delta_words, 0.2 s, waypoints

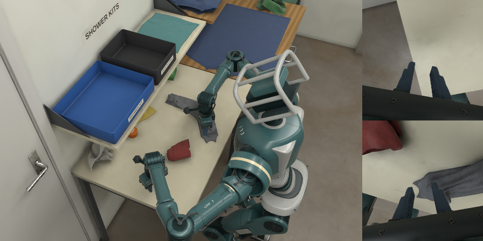R 98 1402 1152, 0 100 -1, -17 1 99, 34. L -125 1365 818, -5 100 6, 76 0 65, 30. Base. Camera 2255, -1 76 65, 100 1 0

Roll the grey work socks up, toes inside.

R right 0 tipaway 0 L right 0 B500500500
